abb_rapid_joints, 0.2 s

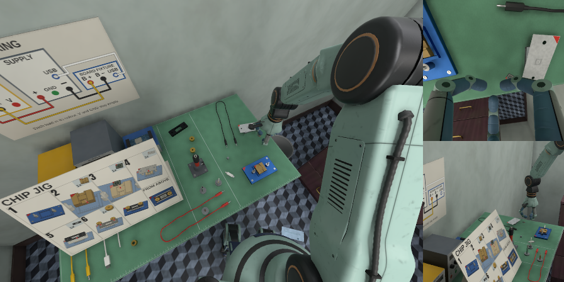R joints -3 35 106 0 31 12, 467 29 41, 0 0 -100, 99 -14 0, 26, tips 0 -21 133, 18 10 133, -18 10 133. Torso joints 277. Base. Camera 38 219 709, 49 7 -87, 13 -99 0
MoveAbsJ [-3.3,35.3,105.9,-0.4,31.1,11.6], vmax, fine, tool0;
g_MoveTo 25.6;
Set_thumb [0.0,-20.9,132.5];
Set_index [17.9,10.3,132.7];
Set_middle [-18.1,10.4,132.7];
Set_torso [276.7];
Set_base [0.0,0.0,0.0];

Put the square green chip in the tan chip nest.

MoveAbsJ [-3.0,35.9,104.6,1.7,31.6,1.3], vmax, fine, tool0;
g_MoveTo 26.1;
Set_thumb [0.0,-21.5,132.1];
Set_index [17.3,10.2,132.1];
Set_middle [-18.4,10.7,132.7];
Set_base [0.0,-0.2,0.0];
